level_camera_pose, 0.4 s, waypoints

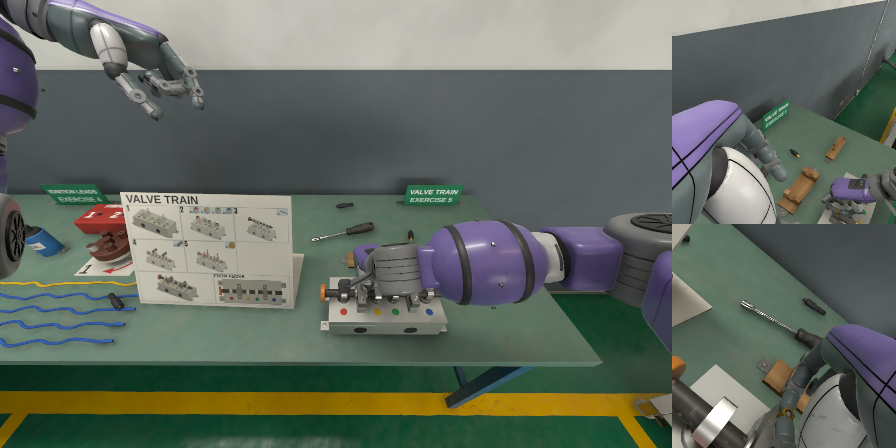R 62 468 315, -1 100 4, -14 -4 99, 0, tips 18 36 106, 20 55 108, 6 45 62, -10 43 55. L -224 87 344, 49 77 -40, -64 0 -77, 25, tips 15 -19 125, 15 -75 125, 6 -43 74, -10 -40 66. Base. Head 0 42. Camera 575, 0 67 74, 100 0 0
R515617329499600504486496599000t500500500i500500500m500500500r500500500 L444522336549577460436500423025t500500500i500500500m500500500r500500500 B500500500 E500500

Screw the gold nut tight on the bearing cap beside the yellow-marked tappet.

R515617328503600504557495582000t502508496i500492495
